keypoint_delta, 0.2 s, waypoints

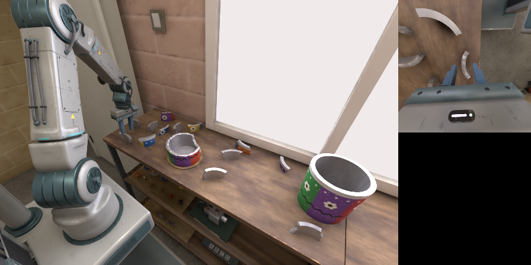R -364 502 705, -11 99 -9, -55 -13 -83, 38. Camera 579, -1 60 80, 100 2 0

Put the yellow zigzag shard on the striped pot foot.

R494510505499500501498500502
